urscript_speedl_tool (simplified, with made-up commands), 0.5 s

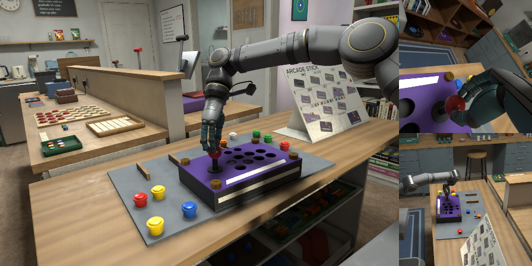R 21 227 581, -1 100 0, -46 -1 -89, 24, tips 13 20 104, 20 58 105, 5 57 105. Base. Camera 358, -2 31 95, 100 6 0

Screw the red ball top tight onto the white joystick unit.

speedl(in_tool([-0.001, 0.002, 0.006, -0.01, 0.01, 0.13]), a=5)
rq_move(230)
set_thumb([0.000, 0.010, -0.001])
set_index([-0.001, -0.004, -0.002])
set_middle([0.000, -0.004, -0.002])
set_base([0.000, 0.000, 0.000])
